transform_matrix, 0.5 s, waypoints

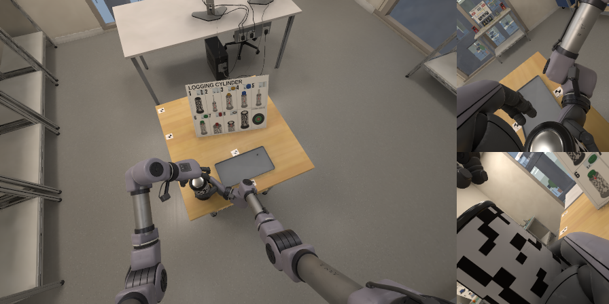R 428 101 970, -10 99 -5, 99 10 0, 46, tips 16 15 123, 23 78 124, 5 75 125, -14 79 121, -37 88 107. L 433 81 1097, 0 0 -100, -19 98 0, 88, tips 15 5 124, 25 -98 126, 5 -98 125, -11 -40 66, -27 -38 60. Base. Head -11 66. Camera 219 -12 1802, 40 -8 -91, -20 -98 0
right matrix: -0.004 0.995 -0.102 0.428 0.048 0.102 0.994 0.101 0.999 -0.001 -0.049 0.970; gripper: 0.046; thumb: 0.016 0.015 0.123; index: 0.023 0.078 0.124; middle: 0.005 0.075 0.125; ring: -0.014 0.079 0.121; little: -0.037 0.088 0.107
left matrix: -0.981 -0.193 -0.002 0.433 -0.193 0.981 0.003 0.081 0.002 0.003 -1.000 1.097; gripper: 0.088; thumb: 0.015 0.005 0.124; index: 0.025 -0.098 0.126; middle: 0.005 -0.098 0.125; ring: -0.011 -0.040 0.066; little: -0.027 -0.038 0.060
base: 0.000 0.000 0.000
head: -0.198 1.149

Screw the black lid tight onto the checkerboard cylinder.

right matrix: 0.003 0.995 -0.104 0.426 0.051 0.104 0.993 0.099 0.999 -0.008 -0.050 0.967; gripper: 0.031; thumb: 0.016 0.052 0.115; index: 0.024 0.060 0.122; middle: 0.006 0.062 0.120; ring: -0.014 0.071 0.120; little: -0.046 0.083 0.108
left matrix: -0.838 -0.546 -0.001 0.435 -0.546 0.838 0.002 0.084 0.000 0.002 -1.000 1.099; index: 0.025 -0.099 0.125
